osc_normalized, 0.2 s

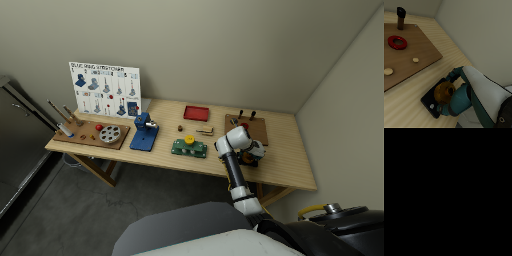R 371 -364 852, -1 0 -100, -3 -100 0, 66, tips 15 6 124, 24 86 125, 7 87 125, -10 40 61, -22 40 56. Base. Camera 65 -18 1543, 60 -12 -79, -20 -98 0

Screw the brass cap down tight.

[-0.003, 0.005, 0.002, -0.002, -0.009, 0.636, -0.36, 0.001, 0.007, 0.000, 0.000, 0.000, 0.000, 0.000, 0.000, 0.000, 0.000, 0.000, 0.000, 0.002, -0.001, 0.011, 0.000, 0.000, 0.000]
